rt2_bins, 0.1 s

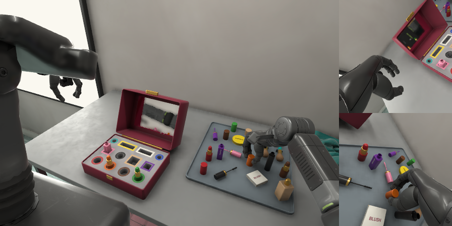R 594 -345 39, 0 0 -100, 84 54 0, 19, tips 15 28 125, 24 61 126, 6 62 126, -10 40 66, -22 39 59. L 481 297 224, 0 0 -100, -90 44 0, 32, tips 15 -23 125, 24 -71 125, 6 -70 125, -10 -40 66, -22 -39 60. Base. Camera -7 -254 559, 80 29 -53, 34 -94 0

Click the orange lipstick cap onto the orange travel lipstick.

0 128 128 128 128 128 128 249 129 132 127 128 126 128 128 127 128 128 128 127 128 128 128 128 128 128 128 128 128 170 128 128 128 128 128 128 128 128 128 128 128 128 128 128 128 128 128 128
